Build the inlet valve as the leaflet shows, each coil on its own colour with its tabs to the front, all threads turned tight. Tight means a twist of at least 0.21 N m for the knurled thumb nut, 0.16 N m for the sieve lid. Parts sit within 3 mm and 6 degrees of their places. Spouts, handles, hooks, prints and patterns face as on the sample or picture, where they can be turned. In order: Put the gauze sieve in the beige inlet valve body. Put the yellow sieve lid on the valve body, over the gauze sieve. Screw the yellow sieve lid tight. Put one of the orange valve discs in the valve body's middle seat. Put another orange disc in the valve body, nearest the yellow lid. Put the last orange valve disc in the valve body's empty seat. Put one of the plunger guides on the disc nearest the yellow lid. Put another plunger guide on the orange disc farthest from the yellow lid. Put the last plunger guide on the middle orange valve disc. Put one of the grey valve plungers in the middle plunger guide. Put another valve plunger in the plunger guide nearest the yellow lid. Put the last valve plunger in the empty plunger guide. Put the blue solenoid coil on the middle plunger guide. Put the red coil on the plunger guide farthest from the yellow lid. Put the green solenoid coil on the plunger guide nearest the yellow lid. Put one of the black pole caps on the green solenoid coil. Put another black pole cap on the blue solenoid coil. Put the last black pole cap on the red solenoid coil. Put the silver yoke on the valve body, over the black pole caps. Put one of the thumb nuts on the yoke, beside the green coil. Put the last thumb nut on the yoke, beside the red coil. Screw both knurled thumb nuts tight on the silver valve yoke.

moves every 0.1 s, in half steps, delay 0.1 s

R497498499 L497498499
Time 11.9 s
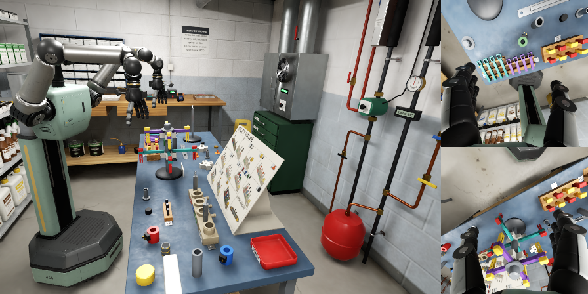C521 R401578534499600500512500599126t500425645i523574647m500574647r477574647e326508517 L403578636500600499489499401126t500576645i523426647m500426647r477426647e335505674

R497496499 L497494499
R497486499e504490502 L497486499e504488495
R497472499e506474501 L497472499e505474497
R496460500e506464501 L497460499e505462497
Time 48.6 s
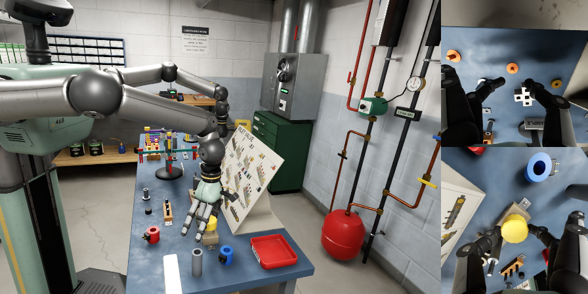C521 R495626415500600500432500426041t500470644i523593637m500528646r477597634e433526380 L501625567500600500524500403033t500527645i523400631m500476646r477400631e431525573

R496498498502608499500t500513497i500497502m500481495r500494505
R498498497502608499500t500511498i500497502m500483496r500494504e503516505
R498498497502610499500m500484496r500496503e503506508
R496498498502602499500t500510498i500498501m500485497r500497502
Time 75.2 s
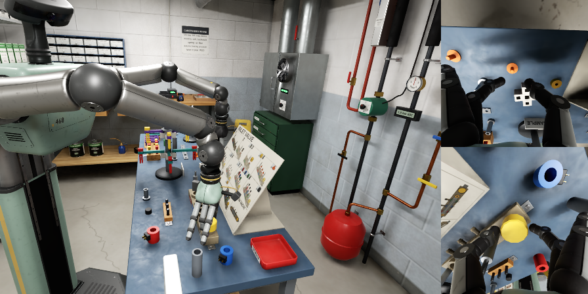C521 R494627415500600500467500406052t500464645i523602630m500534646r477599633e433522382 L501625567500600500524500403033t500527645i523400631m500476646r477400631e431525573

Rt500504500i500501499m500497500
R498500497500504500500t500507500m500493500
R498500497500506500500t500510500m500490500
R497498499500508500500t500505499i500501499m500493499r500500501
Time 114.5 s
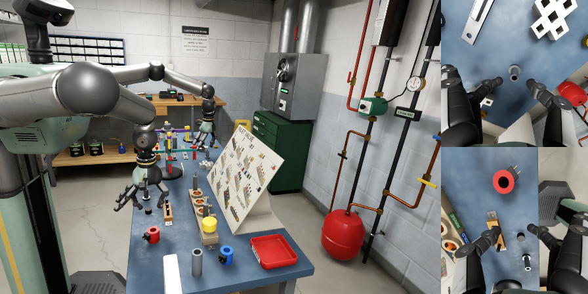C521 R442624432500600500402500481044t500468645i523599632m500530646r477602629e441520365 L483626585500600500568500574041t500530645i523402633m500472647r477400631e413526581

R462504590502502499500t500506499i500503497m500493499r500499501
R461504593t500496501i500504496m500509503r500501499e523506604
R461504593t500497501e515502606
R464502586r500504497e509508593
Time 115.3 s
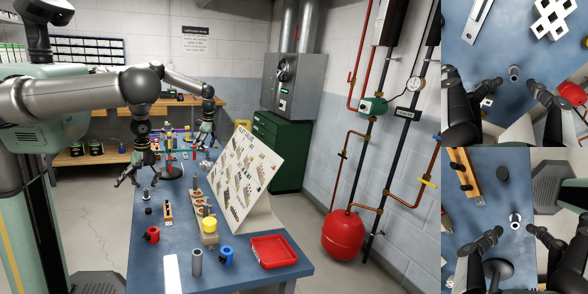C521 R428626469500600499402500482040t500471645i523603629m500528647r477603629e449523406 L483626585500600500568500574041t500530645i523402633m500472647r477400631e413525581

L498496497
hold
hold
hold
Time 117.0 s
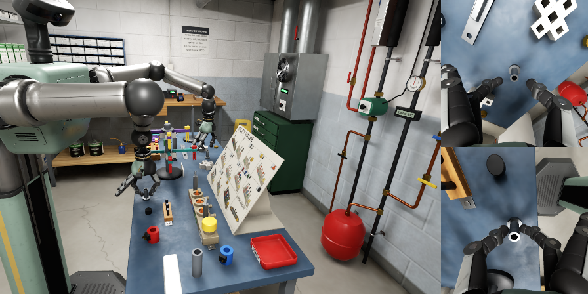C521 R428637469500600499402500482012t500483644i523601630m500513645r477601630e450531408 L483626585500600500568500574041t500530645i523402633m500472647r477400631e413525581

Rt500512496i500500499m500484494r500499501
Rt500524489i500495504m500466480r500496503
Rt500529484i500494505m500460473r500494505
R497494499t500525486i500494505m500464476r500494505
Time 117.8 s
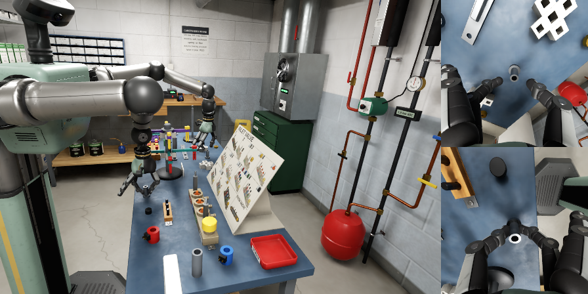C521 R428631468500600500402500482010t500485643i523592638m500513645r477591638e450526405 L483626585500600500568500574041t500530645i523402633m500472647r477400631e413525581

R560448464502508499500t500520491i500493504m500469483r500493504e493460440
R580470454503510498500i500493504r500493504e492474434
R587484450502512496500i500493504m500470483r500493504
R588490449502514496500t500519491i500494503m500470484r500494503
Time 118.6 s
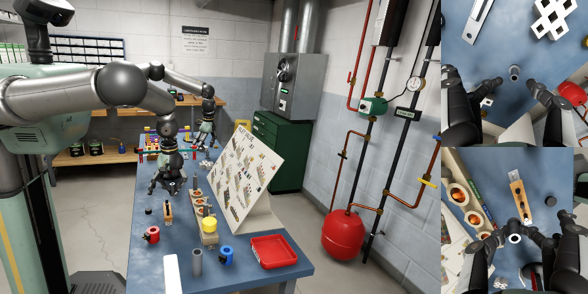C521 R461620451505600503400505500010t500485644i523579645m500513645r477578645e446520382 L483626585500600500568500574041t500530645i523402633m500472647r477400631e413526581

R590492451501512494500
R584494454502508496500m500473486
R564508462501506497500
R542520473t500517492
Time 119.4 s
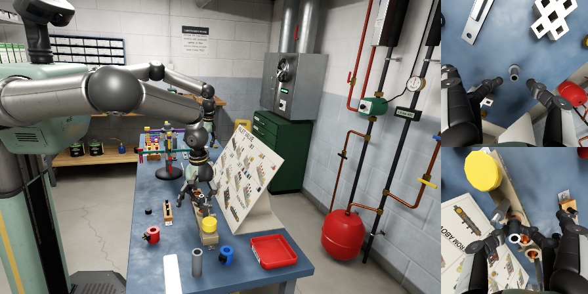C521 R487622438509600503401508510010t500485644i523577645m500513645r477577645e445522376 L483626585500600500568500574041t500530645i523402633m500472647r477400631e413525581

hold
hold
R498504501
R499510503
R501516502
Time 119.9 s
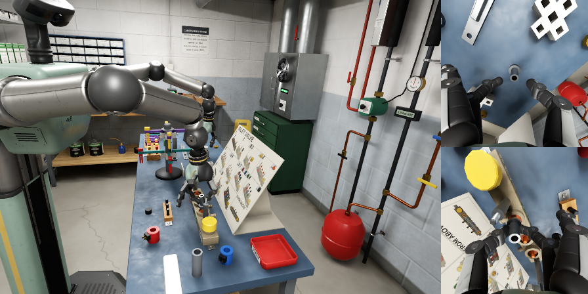C521 R487623438509600503401509510010t500485644i523577645m500513645r477577645e446522377 L483626585500600500568500574041t500530645i523402633m500472647r477400631e413526581

R500516500
R499514498
R498510497
R493506497
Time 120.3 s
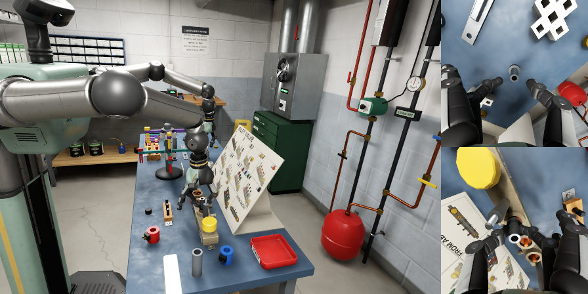C521 R487626439509600503401509510010t500485644i523577645m500513645r477577645e446524378 L483626585500600500568500574041t500530645i523402633m500472647r477400631e413526581

R493502497
R497502499500500507500
R503504501496500517500
R504504500495500518500
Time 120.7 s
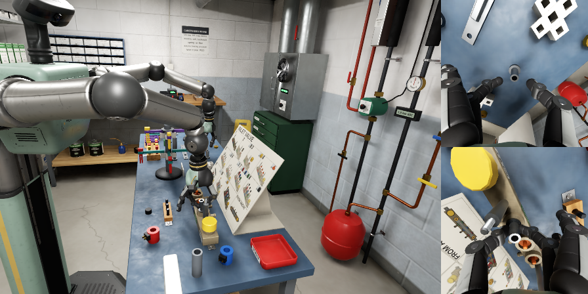C521 R487628438507600503401507510010t500485644i523577645m500513645r477577645e447525378 L483626585500600500568500574041t500530645i523402633m500472647r477400631e413526581

R503504501495500515500
R500502500
R499498498
hold
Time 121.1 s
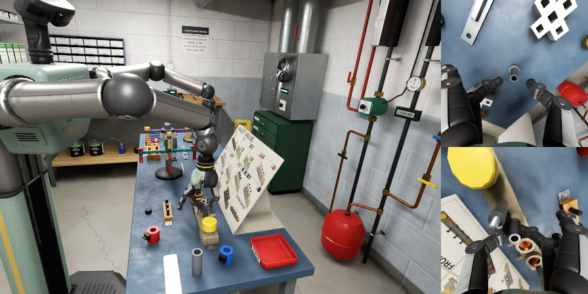C521 R488629439496600500401496510010t500485644i523577645m500513645r477577645e448526385 L483626585500600500568500574041t500530645i523402633m500472647r477400631e413526581

hold
R499500498t500513495m500479491 L500516496t500499500m500502500r500498498
R499502498t500504498m500493497 L501534494500502500500t500495500m500505500e515530490
Rt500499500m500500499 L501542494t500492500m500509500e515534490
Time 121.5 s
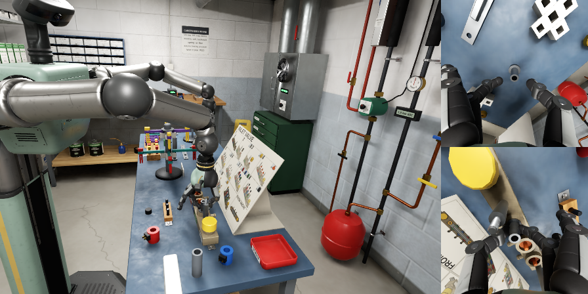C521 R488629439497600500401497510011t500485644i523577645m500513646r477577645e448526385 L483627585500600500568500574041t500530645i523402633m500472647r477400631e413526581

R497498499m500500499 L500538496t500489500m500511500e514530491
R496494498t500499500m500501500 L500528496t500489500m500511500r500497497
R496488498t500499500 L498518497t500497499m500506498
R498470497t500497500m500502500 L496508498t500486495i500498498m500521491r500499499
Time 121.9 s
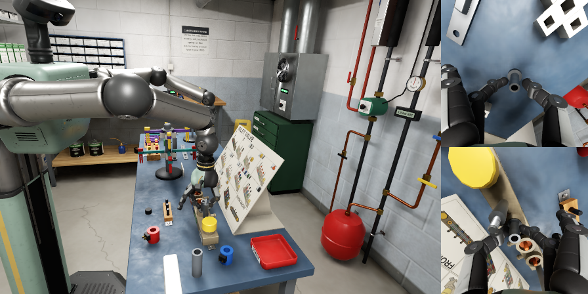C521 R488628439496600500401497510015t500483644i523577645m500515646r477577645e448525385 L484636584500600500568500573018t500520645i523402633m500484647r477401632e415533580

R498450497t500492500i500508496m500507500r500508496 Lt500499500i500495496m500502500r500497497
R496440498500502500500t500492500i500514492m500509500r500514493 Lt500497500m500503500
R497432495500504500500i500514492m500507501r500518490e490456504 Lt500485494i500498498m500521490r500499499
R492424479500506500500t500497501i500513491r500516490e481438493 Lt500474487i500503502m500537476r500502501
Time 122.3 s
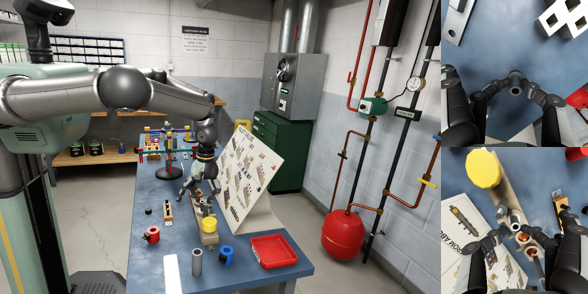C521 R488619439497600500401497511025t500477644i523584642m500520646r477584642e447521384 L483637584500600500568500573014t500518644i523400632m500487646r477402633e415533580

R485422462500510500500i500510493r500512491e475440471 L498494497t500473486i500507505m500537475r500504504
R476456435500516500500i500508494r500507494 L498474497i500506504m500536477r500505504
R470498410502520499500 L498450497t500476488i500503502m500534479r500504503
R468522400501522497500i500504497r500503497 L499426491t500477489i500501500m500533480r500504503
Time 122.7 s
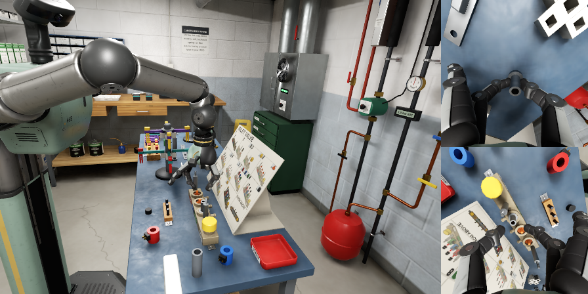C521 R485605431497600500402497518032t500474645i523597633m500524647r477600632e442510376 L483635585500600500568500573010t500516644i523410639m500488645r477407637e415532580

R466528401501524497500i500503498 L499406487502502499500t500478489i500499499m500532481
R465530404499524498500i500503498 L502398477t500478490e498442489
R465532404499524498500 L506400465t500479490m500531482e505438478
R466532405499520498500 L512410443502502499500e515452472
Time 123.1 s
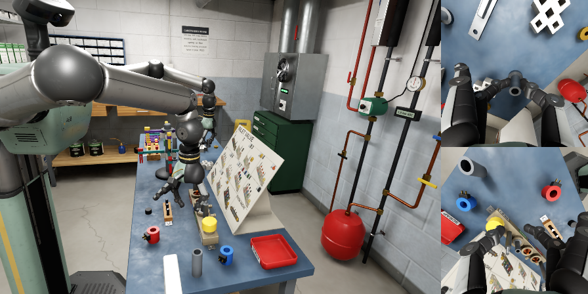C521 R477612407499600500407499538032t500474645i523602629m500524647r477600632e431515351 L485614581501600500569499572010t500516644i523416643m500488645r477411640e412518580

R468532411500514500500 L517428426502504499500
R475538431500510500500 L522450411e532472456
R485540457500506500500 L524470402500502500500e536476449
R493524481 L526482399502504499500m500530483r500501500e537482446
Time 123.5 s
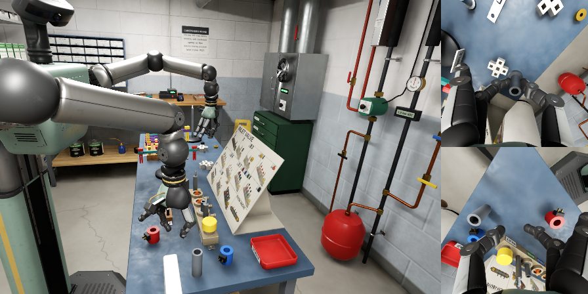C521 R472619391500600501412500547032t500474645i523603629m500524647r477600632e424520341 L488601566502600501570498571010t500516644i523416643m500488645r477411640e415513575

R497506495 L525488397501504497500e538480441
L521492395501504497500e535484440
L516490398501504497500t500480491r500504502e534492441
L509490395501506497500r500506503
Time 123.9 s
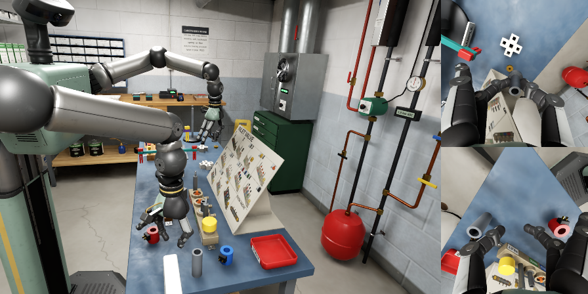C521 R471622388500600500412499548032t500474645i523603629m500524647r477600632e423522339 L495598540503600502572496569010t500516644i523416643m500488645r477412640e424508560

L502490395501506497500
L493490396498504497500r500505503
L484490396498504497500r500505502e515478448
L473490397501504497500e513474445
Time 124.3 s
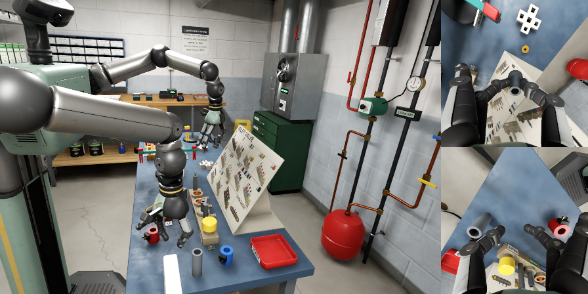C521 R471622388500600500412499547032t500474645i523603629m500524647r477600632e423521339 L495596516505600501575495566010t500516644i523416643m500488645r477418644e428505549

L467488398501504497500e513484449
L465490399501504497500
L466492401501504497500
L463504400499504498500
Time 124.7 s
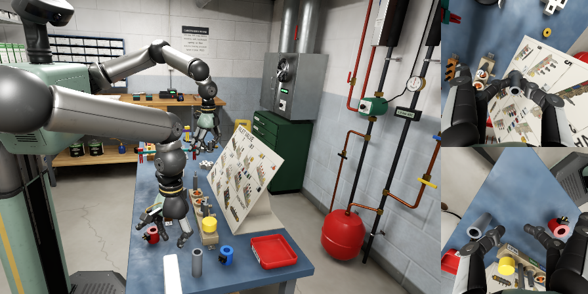C521 R471622388500600500412500547032t500474645i523603629m500524647r477600632e423521340 L489593493508600502577493564010t500516644i523416643m500488645r477422645e431502539

L465518406499504498500e512494436
L468542419e513504435
L474564432499502498500
L480588453499502498500
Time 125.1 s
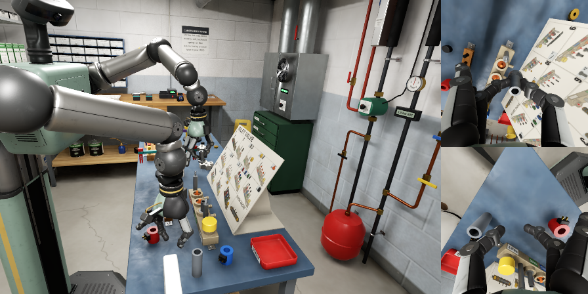C521 R471622388500600500412500547032t500474645i523603629m500524647r477600632e423521340 L482600473508600502578492562010t500516644i523416643m500488645r477422645e434504526

L486596471499502498500
L494584487499502498500
L495564496
L496534500
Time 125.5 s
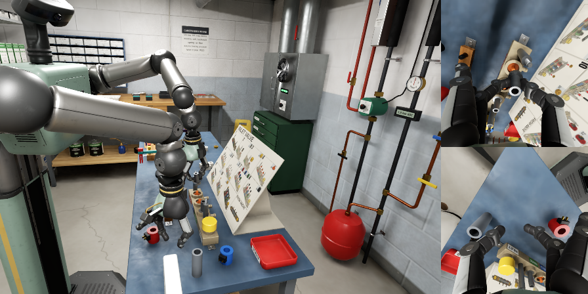C521 R471622388500600500412499547032t500474645i523603629m500524647r477600632e423521340 L480618467509600502579491561010t500516644i523416643m500488645r477422645e437514523

L497510502
hold
hold
hold
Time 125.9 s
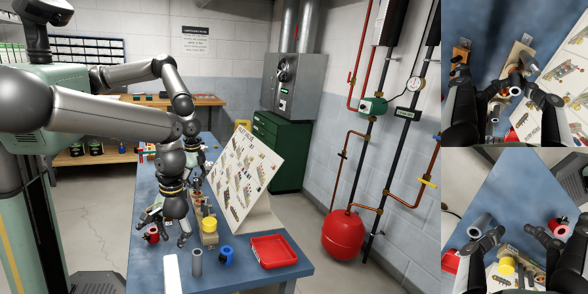C521 R471622388500600500412499547032t500474645i523603629m500524647r477600632e423521340 L480623466510600502579491561010t500516644i523416643m500488645r477422645e438517522

hold
R498498504
hold
R498496504
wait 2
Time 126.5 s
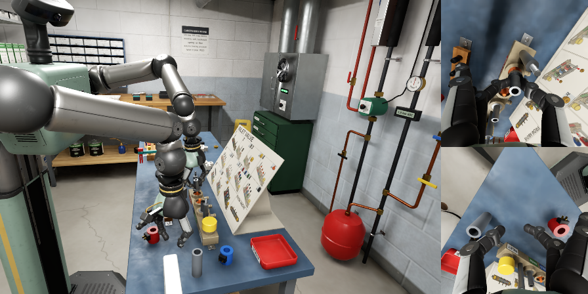C521 R471622389500600500412500547032t500474645i523603629m500524647r477600632e423521340 L480623466510600502579491561010t500516644i523416643m500488645r477422645e438517522

R497498502
L498504501
L498514501
L499520503
L499516503
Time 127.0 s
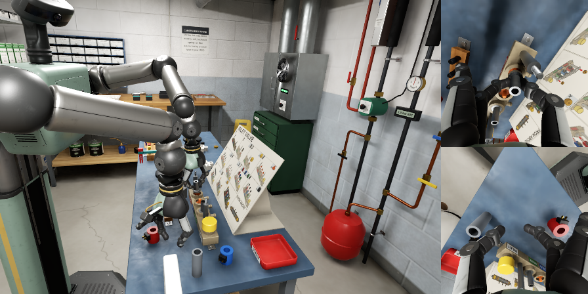C521 R471622389500600500412500547032t500474645i523603629m500524647r477600632e423521340 L480626466509600502579491561010t500516644i523416643m500488645r477422645e439519522

L497508499
L493502500
L493502500499500503500
L499502503497500511500
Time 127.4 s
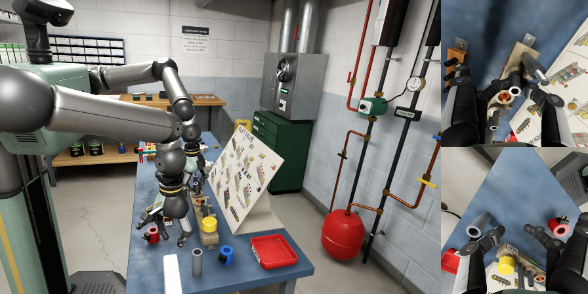C521 R471622389500600500412499547032t500474645i523603629m500524647r477600632e423521340 L480627466509600502579492561010t500516644i523416643m500488645r477422645e439520522

L504504502493500516500
L503504501492500514500
L501502502495500510500
hold
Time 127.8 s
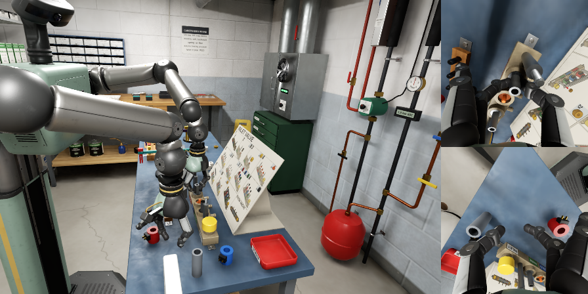C521 R471622389500600500412499547032t500474645i523603629m500524647r477600632e423521340 L481628466499600498579503561010t500516644i523416643m500488645r477422645e440522521

hold
hold
hold
R487478501 L498500501t500485494i500496498m500523489
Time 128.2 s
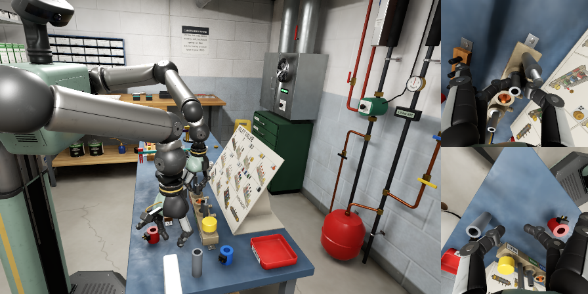C521 R471622389500600500412499547032t500474645i523603629m500524647r477600632e423521340 L481628466498600498579503561010t500516644i523416643m500488645r477422645e440522521

R471456502 Lt500495498i500499499m500508497
R444444502 Lt500501500i500501500m500501500
R423440501 Li500501501m500499500
R427448501e461478475 L497494502i500503502
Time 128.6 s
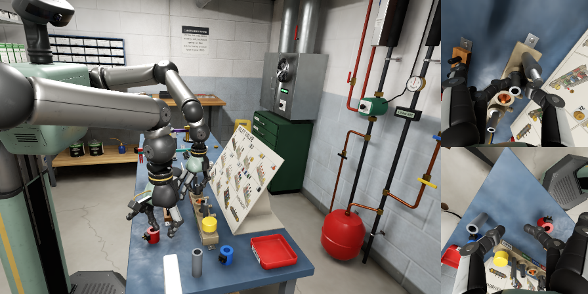C521 R460611389500600501412500547032t500474645i523603629m500524647r477600632e416518334 L481628466498600498579503561014t500518644i523416643m500487646r477422645e440523521

R443460500e470472486 L497488502t500500499
R469478503 L498470504t500503500i500497499m500496500r500496498
L499452503500498500500t500508500i500490494m500491500r500489494
L499442503500484500500t500513501i500488492m500486500r500483491
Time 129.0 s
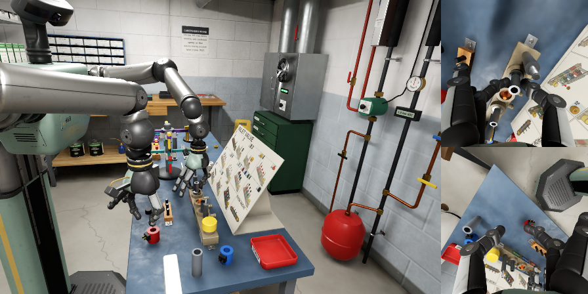C521 R453606389500600500412500547032t500474645i523603629m500524647r477600632e411515331 L480624466498600498579503561017t500520644i523415643m500484646r477420644e439521522

R498498501 L497442507502466499500t500511501i500492494r500484490
L495444515502448499500t500506501i500490492m500493501r500487491
R497496502499500498500 L494454520502434499500i500491493r500494495
L493468523502428499500i500492493r500493494e493484519
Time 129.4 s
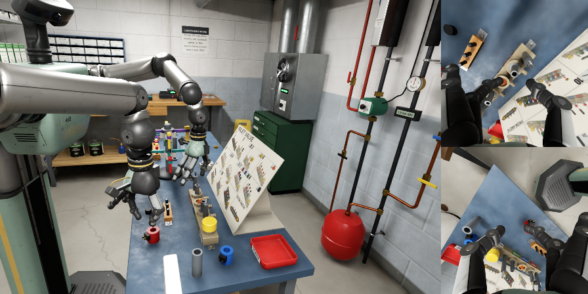C521 R453606388500600500412500547032t500474645i523603629m500524647r477600632e411515332 L480612468499600498557502582040t500530645i523404635m500472646r477403634e438515525

L494478525500428500500i500495496r500496496e492480514
L494480525500428500500r500496497e492480514
L493482523502428499500e493488516
L493484523502428499500r500497497e496492512
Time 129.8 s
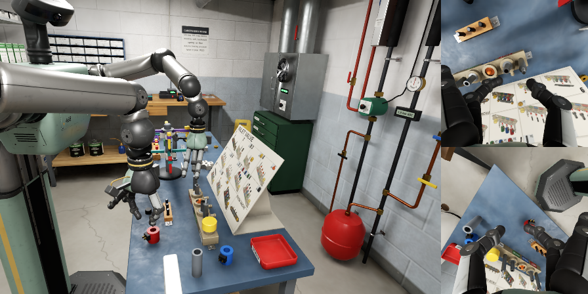C521 R453606389500600500412500547032t500474645i523603629m500524647r477600632e411515332 L480606474501600499498501600041t500530645i523397629m500472647r477399630e436511531

L495486522500428500500r500499499e495490510
L495484522500426500500e495490510
L493484523500426500500e494488509
L493484523500428500500e494488509
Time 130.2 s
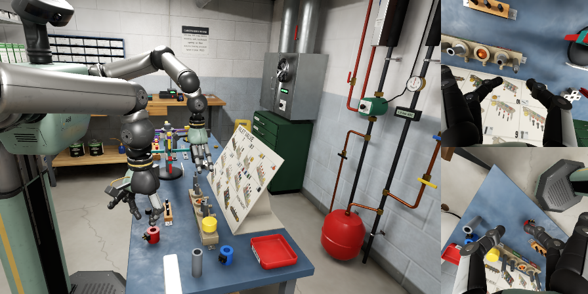C521 R453606389500600500412500547032t500474645i523603629m500524647r477600632e411515332 L479604478501600499451501587041t500530645i523398629m500472647r477398629e434509534

L494482525500430500500e492484510
L494478528500428500500e492486514
L492476533501428502500e490486518
L491474539501434502500e486480518
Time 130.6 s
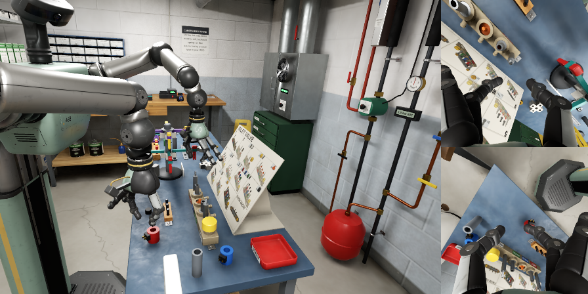C521 R453606388500600500412500547032t500474645i523603629m500524647r477600632e411515332 L478600483500600500413501549041t500530645i523398629m500472647r477398629e432505537

L492474540500442500500e485486526
L494482525500464500500
L496492509
hold
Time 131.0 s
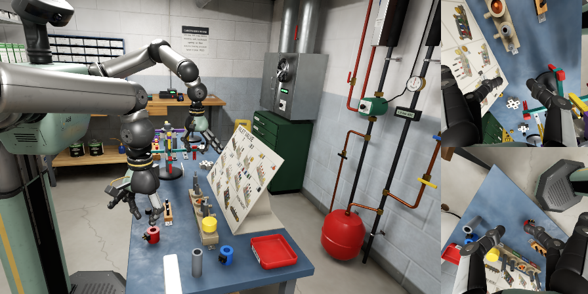C521 R453606389500600500412500547032t500474645i523603629m500524647r477600632e411515331 L477595490500600500401500516041t500530645i523398629m500472647r477398629e429502543

hold
hold
hold
hold
hold
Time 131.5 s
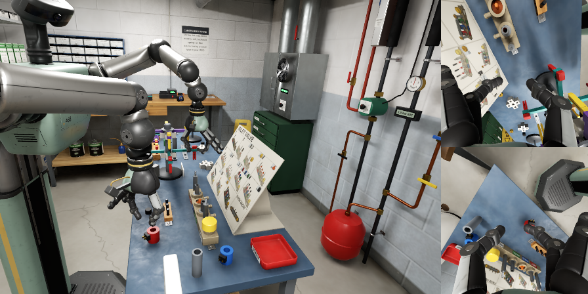C521 R453606389500600500412500547032t500474645i523603629m500524647r477600632e411515331 L477595489500600500401500516041t500530645i523398629m500472647r477398629e429502543

R497498502
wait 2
B500499501
B500493507
B500482518
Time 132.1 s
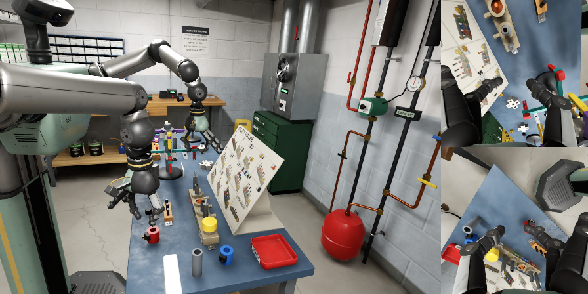C521 R453606389500600500412500547032t500474645i523603629m500524647r477600632e411515331 L477595490500600500401500516041t500530645i523398629m500472647r477398629e429502543

B501470532
B502459543
B502450552
B503445558
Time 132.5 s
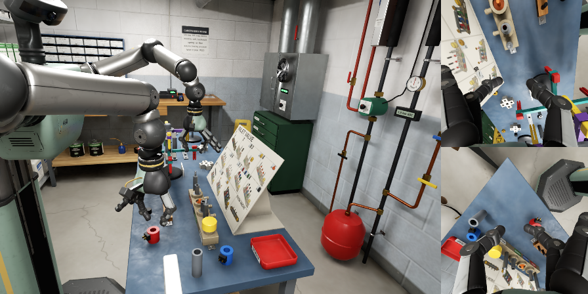C521 R461606387500600500407500537032t500474645i523603629m500524647r477600632e424515326 L475595490500600500400500505041t500530645i523398629m500472647r477398629e423502538

B503443561
L497500502 B503442562
B503446558
B503452552
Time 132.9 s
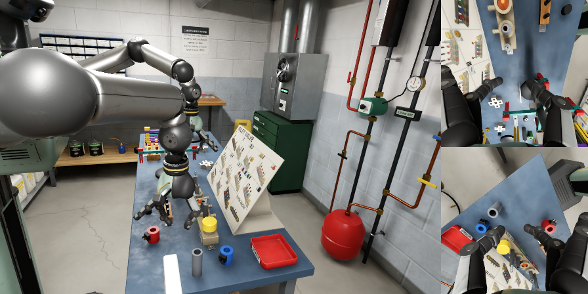C521 R479606385500600500402500518032t500474645i523603629m500524647r477600632e457515318 L471595488500600500401500485041t500530645i523398629m500472647r477398629e409502524

B502459543
R496496505 B501470532
B501482520
hold
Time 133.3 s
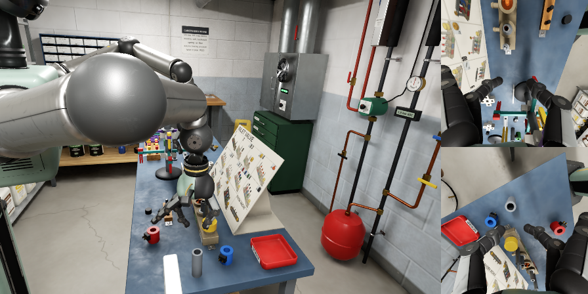C521 R487606386500600500400500508032t500474645i523603629m500524647r477600632e471515317 L469596487499600500403499475041t500530645i523398629m500472647r477398629e404502518

hold
hold
hold
hold
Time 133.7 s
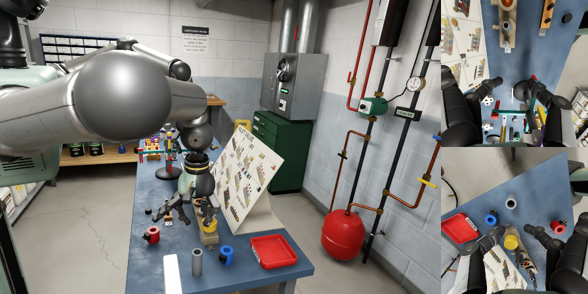C521 R487606387500600500400500507032t500474645i523603629m500524647r477600632e473515318 L468596489500600500403500474041t500530645i523398629m500472647r477398629e403502518

hold
hold
hold
hold
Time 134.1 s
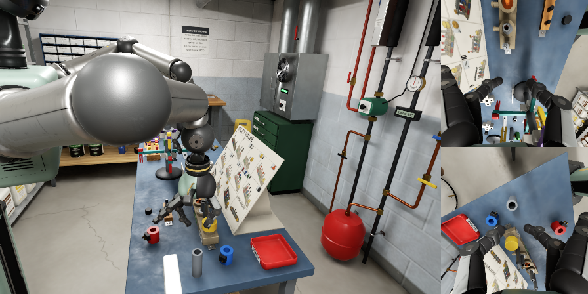C521 R488606386500600500400500507032t500474645i523603629m500524647r477600632e473515317 L469596488500600500403500474041t500530645i523398629m500472647r477398629e403502517

L496482517
L500464533
R497498499 L502450556e477464498
L501442573497500499500e473458495
